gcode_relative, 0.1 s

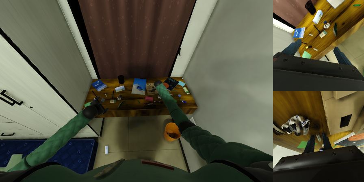R 848 -335 15, 1 -50 -87, 100 3 0, 26. L 606 281 211, 76 -6 -65, -56 -57 -60, 110. Base. Camera 138 2 912, 65 -1 -76, -1 -100 0

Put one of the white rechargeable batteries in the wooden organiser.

T1 G91 G1 X0.0 Y0.0 Z0.0 A0.0 B0.0 C0.0 S0.1
